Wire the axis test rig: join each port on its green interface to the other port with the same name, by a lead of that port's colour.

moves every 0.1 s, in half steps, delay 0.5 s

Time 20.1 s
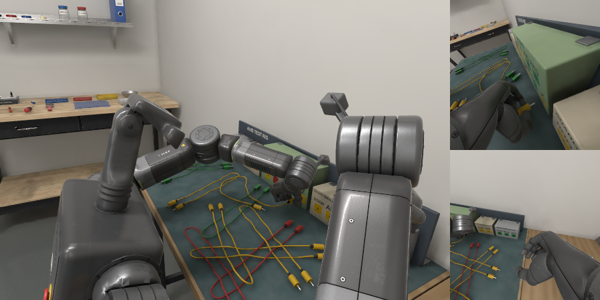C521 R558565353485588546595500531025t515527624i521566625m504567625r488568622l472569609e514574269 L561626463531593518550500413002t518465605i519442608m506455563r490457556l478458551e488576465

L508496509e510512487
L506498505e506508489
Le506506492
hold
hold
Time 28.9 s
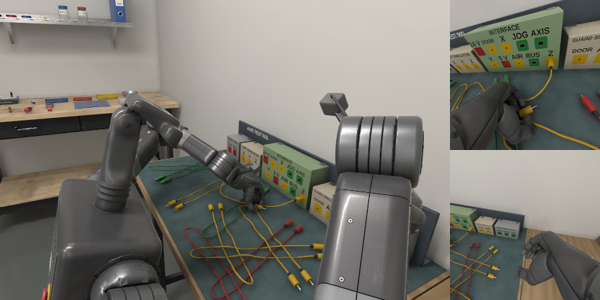C521 R558566352485588546595500531025t515527624i521566625m504567625r488568622l472569609e514574268 L534634466532593479447500415010t518474606i518441608m506456574r490460566l479461560e444577504

Lt501485495i503512492m500500497r500500497
Lt500484493i503515490m500500497r500500497l501500497
Lt500485493i504517489m500500497r500500497
Lt500485492m500500497r500500497l501499497
Li504518488m500500497r500500497
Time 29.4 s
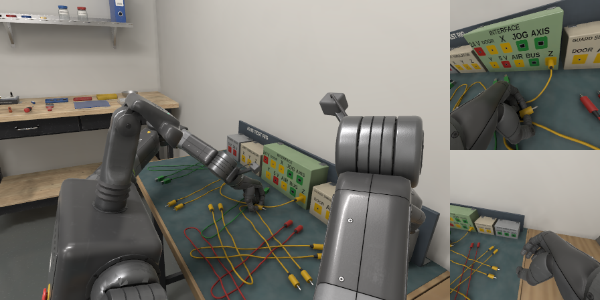C521 R558565352485588546595500531025t515527624i521566625m504567625r488568622l472569609e514574268 L534634466532593479447500415007t518473606i519447608m506456574r490460566l479461560e444577504

hold
Lt500485492i504519488m500500497r500500497l500500498
hold
Li504519487m500500497l500500498
Lt500485491m500500497r499499498l500499498
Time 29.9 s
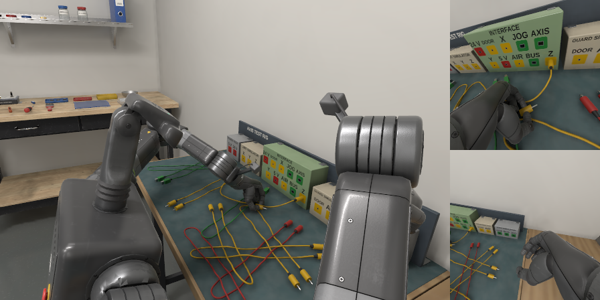C521 R558565352485588546595500531025t515527624i521566625m504567625r488568622l472569609e514574268 L534634466532593480447500415002t519468607i518445609m507456569r490460562l479460556e445577504

hold
hold
Lm500499499r500498499l500499499
hold
hold
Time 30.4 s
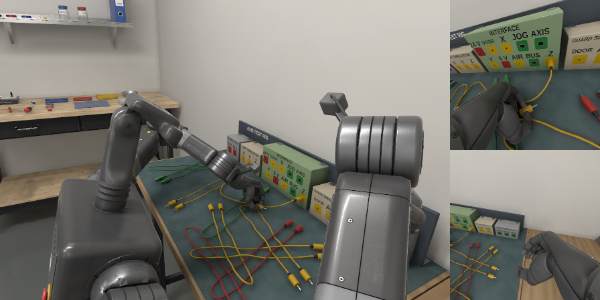C521 R558565352485588546595500531025t515527624i521566625m504567625r488568622l472569609e514574268 L534634466532593480447500415002t519468607i519445610m507456565r491460558l479460553e445577504

hold
L498486503
L498460506500498503500
L492424517500486500500e489462489
L484404533500472500500
L470416568501456498500
L459442602502444501500
L450474623500436503500e468494506
